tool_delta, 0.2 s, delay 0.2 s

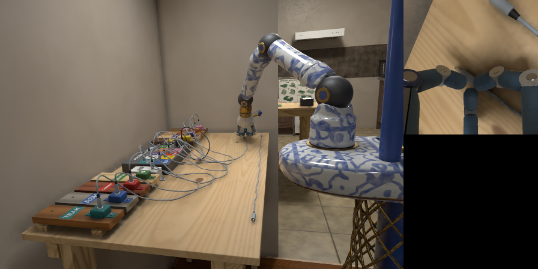R 219 375 1520, 6 84 54, -10 54 -84, 10, tips 0 -14 129, 11 6 127, -11 6 127. Base. Camera 395, -1 23 97, 100 6 0

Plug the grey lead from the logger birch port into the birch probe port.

R493508514500493488512t500495504i506503505m494503505
